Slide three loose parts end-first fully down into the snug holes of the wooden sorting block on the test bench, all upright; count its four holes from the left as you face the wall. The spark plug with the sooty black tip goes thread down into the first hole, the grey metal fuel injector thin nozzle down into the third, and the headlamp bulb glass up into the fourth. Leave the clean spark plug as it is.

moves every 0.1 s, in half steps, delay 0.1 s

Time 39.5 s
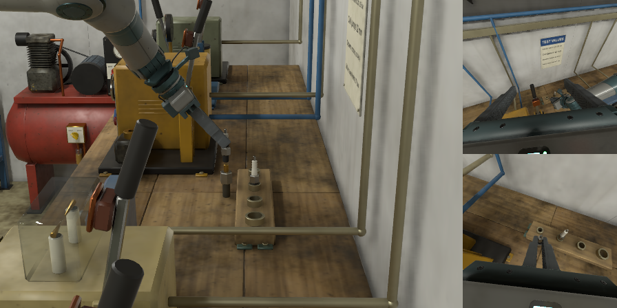C521 R496626603563576513521500402012e434528525 L454515640582550472472492404128e373520729

R573504515500498500500e493542526
R584506517e490556532
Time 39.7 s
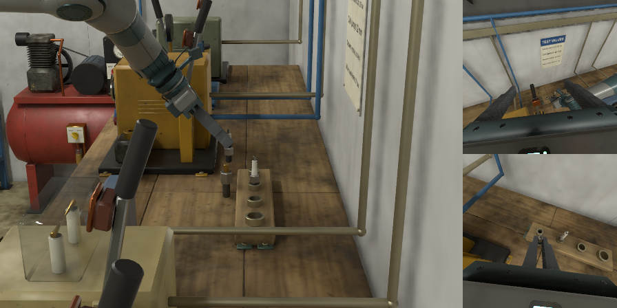C521 R499627603563576513521500402012e434529526 L454515640582550472473492404128e373520729

R570510512
R546512506
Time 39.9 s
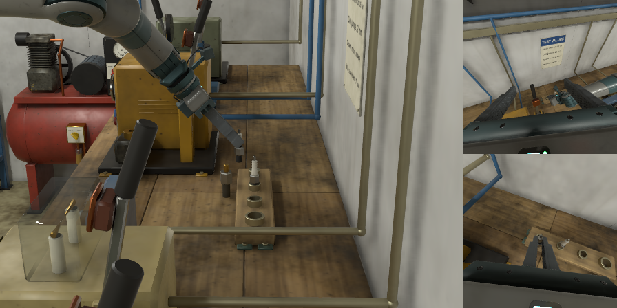C521 R506627605562577513521500402012e433533528 L454515640582550472473492404128e373519730

R523510502 L496498496
hold
